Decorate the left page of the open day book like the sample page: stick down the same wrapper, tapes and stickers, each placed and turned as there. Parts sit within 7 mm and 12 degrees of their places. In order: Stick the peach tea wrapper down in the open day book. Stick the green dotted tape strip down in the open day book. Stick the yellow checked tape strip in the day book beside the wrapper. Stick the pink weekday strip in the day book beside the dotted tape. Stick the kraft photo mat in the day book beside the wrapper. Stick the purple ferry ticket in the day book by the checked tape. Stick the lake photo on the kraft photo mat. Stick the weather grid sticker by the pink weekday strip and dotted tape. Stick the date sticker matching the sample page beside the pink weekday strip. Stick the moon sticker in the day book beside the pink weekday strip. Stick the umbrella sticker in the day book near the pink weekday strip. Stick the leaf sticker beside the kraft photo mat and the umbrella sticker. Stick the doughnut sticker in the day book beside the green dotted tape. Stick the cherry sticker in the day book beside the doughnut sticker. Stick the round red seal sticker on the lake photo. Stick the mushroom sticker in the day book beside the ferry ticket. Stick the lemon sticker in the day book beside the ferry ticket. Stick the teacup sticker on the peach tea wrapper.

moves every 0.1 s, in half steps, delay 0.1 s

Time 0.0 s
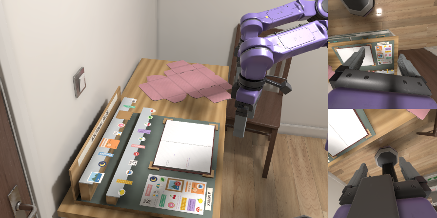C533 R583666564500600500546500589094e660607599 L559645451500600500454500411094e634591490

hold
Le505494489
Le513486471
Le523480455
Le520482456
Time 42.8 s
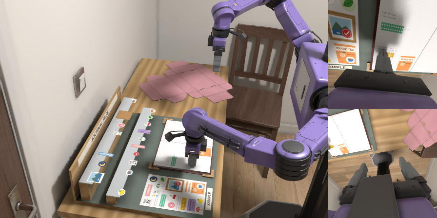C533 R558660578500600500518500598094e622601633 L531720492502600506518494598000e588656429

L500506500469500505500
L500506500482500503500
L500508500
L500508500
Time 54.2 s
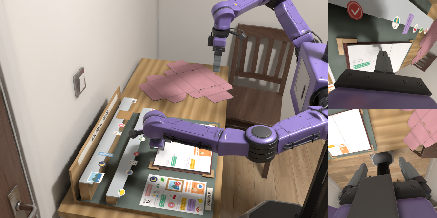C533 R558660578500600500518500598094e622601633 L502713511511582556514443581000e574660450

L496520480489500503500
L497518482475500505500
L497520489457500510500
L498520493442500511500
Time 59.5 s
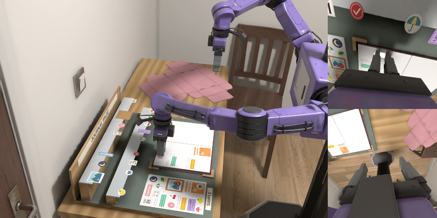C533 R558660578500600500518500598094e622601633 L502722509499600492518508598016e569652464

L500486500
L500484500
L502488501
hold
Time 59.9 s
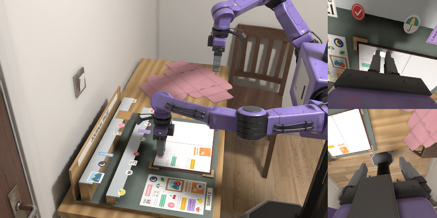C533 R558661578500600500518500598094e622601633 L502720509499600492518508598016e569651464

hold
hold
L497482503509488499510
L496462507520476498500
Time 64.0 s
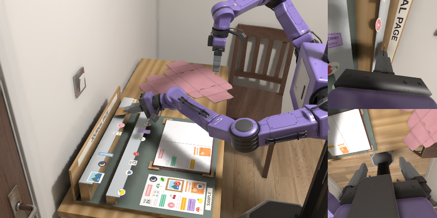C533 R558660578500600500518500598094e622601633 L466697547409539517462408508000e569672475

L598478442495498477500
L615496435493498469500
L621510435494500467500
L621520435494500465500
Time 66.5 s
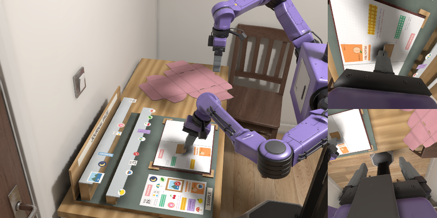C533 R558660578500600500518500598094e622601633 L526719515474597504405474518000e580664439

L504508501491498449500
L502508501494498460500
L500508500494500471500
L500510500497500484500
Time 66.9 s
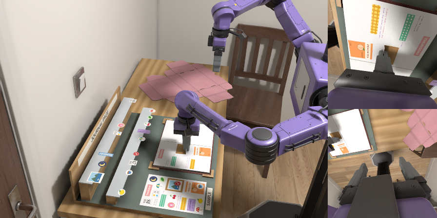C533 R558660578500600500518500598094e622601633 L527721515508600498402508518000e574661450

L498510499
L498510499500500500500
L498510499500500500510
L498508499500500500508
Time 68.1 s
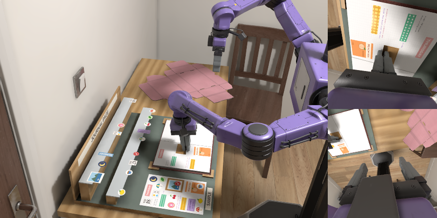C533 R558661578500600500518500598094e622601633 L527720515515599497403516518006e572660453

L525494493502500513500
L529506486
L529516480
L520520483
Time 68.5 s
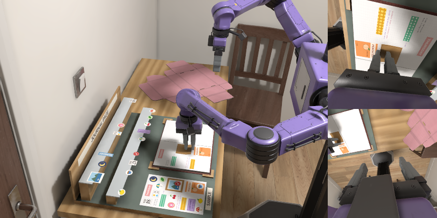C533 R558660578500600500518500598094e622601633 L530719514508600498402508518016e575660447

L509520490
L503514499
L500506500500500500500
L500496500
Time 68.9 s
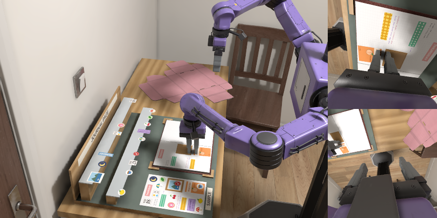C533 R558660578500600500518500598094e622601633 L533722512507600498402507518016e577662444

L501488503
L503488516
L506496527
L506510527
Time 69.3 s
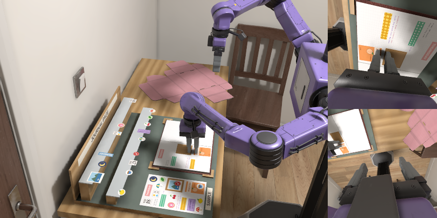C533 R558661578500600500518500598094e622601633 L533720512507600498402508518016e577661444

L502516515
L499514504
L500506500
L501496498
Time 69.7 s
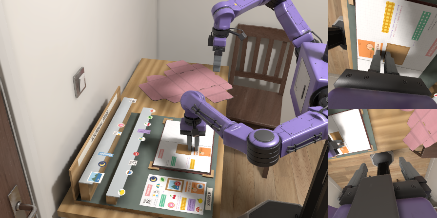C533 R558660578500600500518500598094e622601633 L534722516507600498402507518016e575662447

L496488499
L480490502
L467496506
L469510507
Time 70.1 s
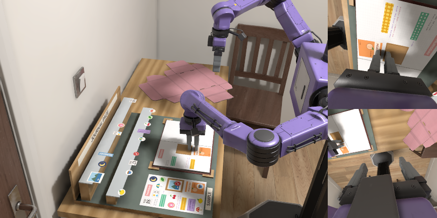C533 R558661578500600500518500598094e622601633 L533720516507600498402508518016e575661447

L482516503
L496514501
L501506498
L500496500
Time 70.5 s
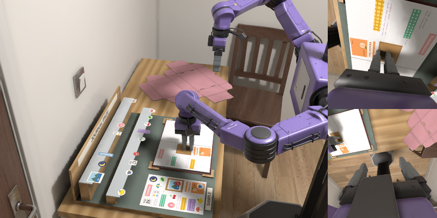C533 R558660578500600500518500598094e622601633 L529722517507600498402508518016e574661450

L499488497
L497490484
L496498472
L498508474
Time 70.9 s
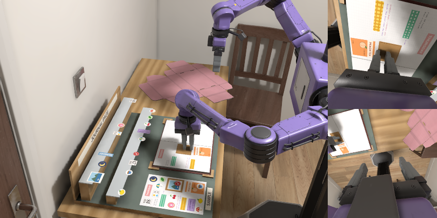C533 R558661578500600500518500598094e622601633 L528720516507600498402508518016e574661449

L498516485
L499514496
L500506500
L500496500
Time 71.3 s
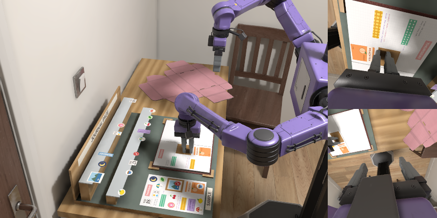C533 R558660578500600500518500598094e622601633 L528722513507600498402507518016e575661447

L496488501
L480488502
L469496507
L473510506
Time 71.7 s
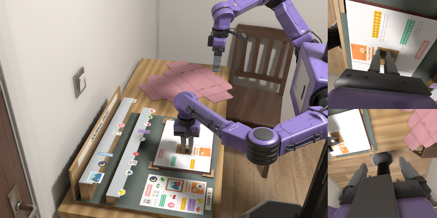C533 R558660578500600500518500598094e622601633 L527720513507600498402507518016e575660448

L484518503
hold
hold
L500496500
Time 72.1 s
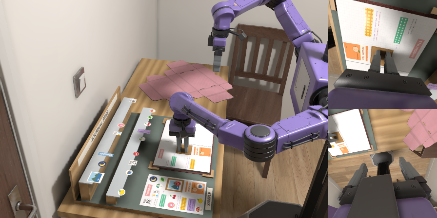C533 R558660578500600500518500598094e622601633 L523722514507600498402508518016e573661451

L499488502
L502488515
L506498527
L507510525
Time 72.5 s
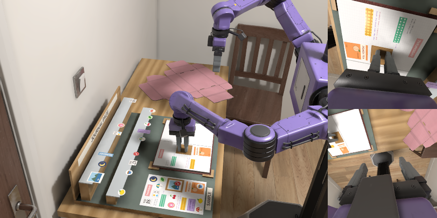C533 R558661578500600500518500598094e622601633 L523720514507600498402508518016e573660451

L504516514
L499514502
L500506500
L500496500
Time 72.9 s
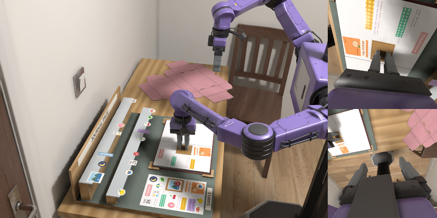C533 R558660578500600500518500598094e622601633 L524722518507600498402507518016e572661453

L500486500
L500484500
hold
hold
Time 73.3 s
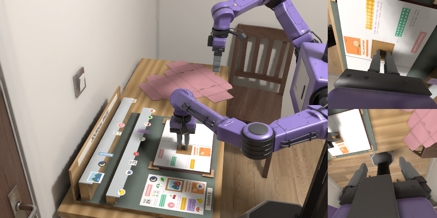C533 R558661578500600500518500598094e622601633 L524720518507600498402508518016e572660453

hold
hold
L492484506502500513510
L482470511506500529500e512502474
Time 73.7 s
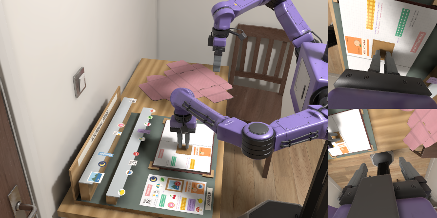C533 R558660578500600500518500598094e622601633 L524720518507600498402507518016e572660453

L471462518508500549500
L461466524511500558500
L451474529511500564500
L446480531513500567500
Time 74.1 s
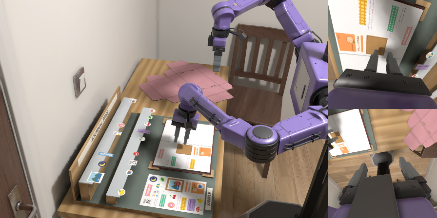C533 R558660578500600500518500598094e622601633 L520714520483599502403483518026e574660448

L444488531513502567500
L444492531513502567500
L443496528513502567500
L442500530513500567500
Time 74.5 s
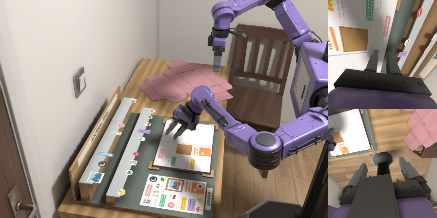C533 R558660578500600500518500598094e622601633 L510711526445583509418445515026e577664445

L443506528513500567500
L444510526511500564500
L448514519511502554500
L452518514507502538500
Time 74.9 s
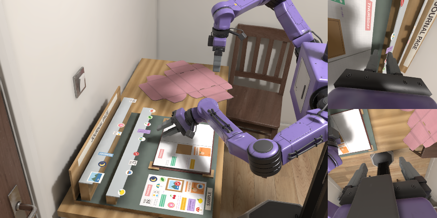C533 R558660578500600500518500598094e622601633 L499712531417554514447416510026e578671446

L453518510504500522500
L453514508
L460508508
L469500505
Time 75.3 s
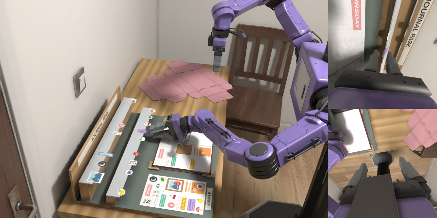C533 R558660578500600500518500598094e622601633 L491714533409538516463407507026e577677450

L482498503
L492498500
hold
hold
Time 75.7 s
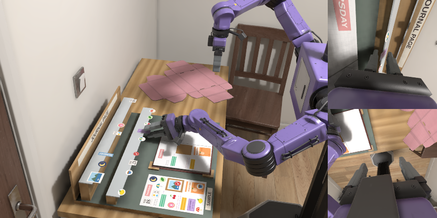C533 R558660578500600500518500598094e622601633 L486714534409538516463407507026e576677453

hold
L502500501500500500474
hold
hold
hold
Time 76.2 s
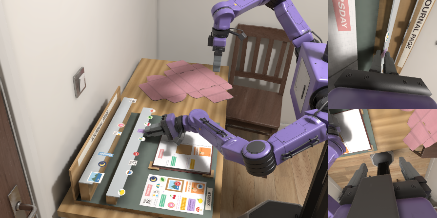C533 R558660578500600500518500598094e622601633 L486714534409538516463407507000e576677453

L500500500
L497490501
L493482502
L489472503
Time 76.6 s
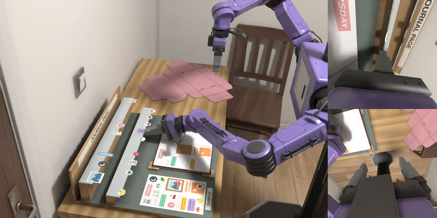C533 R558660578500600500518500598094e622601633 L486714534409538516463407507000e576677453

L490466499500502500500e497490497
L509462486499508497500e507484471
L534462471498516493500e523478438
L558470455496534486500
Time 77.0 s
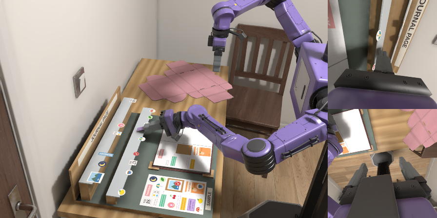C533 R558661578500600500518500598094e622601633 L485709534409538517463408508000e576675452

L569480448493552481500
L572490445492562479500
L571496447490564478500
L568498450489562480500
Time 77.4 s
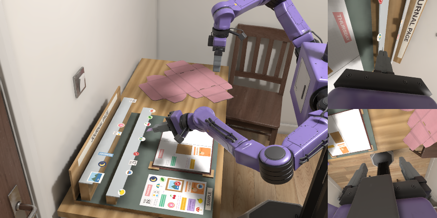C533 R558660578500600500518500598094e622601633 L496705525421548538458412522000e585667434

L565500453488560484500
L563500453486558485500
L563502453484558484500
L565504451483562486500
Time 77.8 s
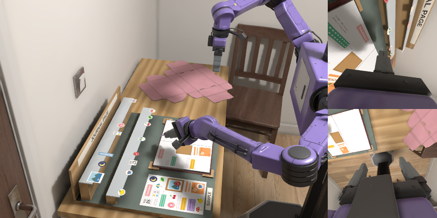C533 R558660578500600500518500598094e622601633 L508705517445559559461420544000e595657423

L570506451481566486500
L572510449480568490500
L575510448478570491500
L575516446477570493500
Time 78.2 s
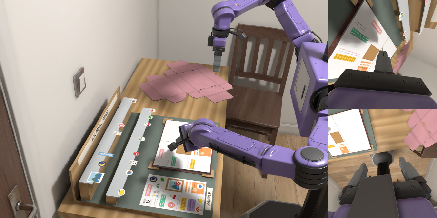C533 R558660578500600500518500598094e622601633 L520706508475570567476429566000e600655419

L574518445475570494500
L566524449476562497500
L552524462484546499500
L536524473490528499500
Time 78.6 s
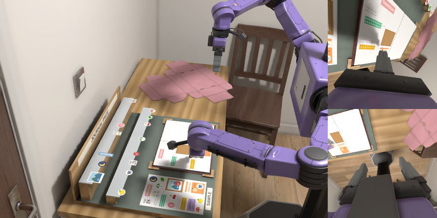C533 R558660578500600500518500598094e622601633 L533709498503580560505439579000e601654419

L519516487
hold
hold
hold
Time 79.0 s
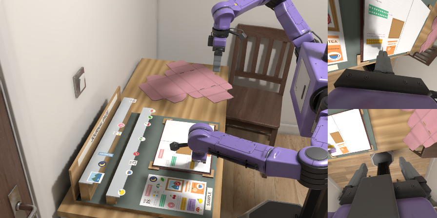C533 R558660578500600500518500598094e622601633 L538712495511582556514443581000e601654418

L501510498
L500520494497500501500
L498528487489500503500
L495528482475500505500
